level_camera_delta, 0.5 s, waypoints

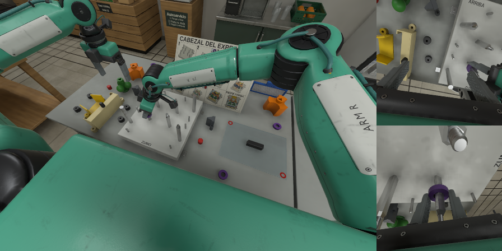R -189 467 371, -40 91 6, -15 0 -99, 34. L -295 332 454, 0 100 -1, 95 0 -32, 110. Base. Camera 1387, 0 84 54, 100 0 0

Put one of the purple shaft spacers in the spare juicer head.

R501539500501499500466 L500500500
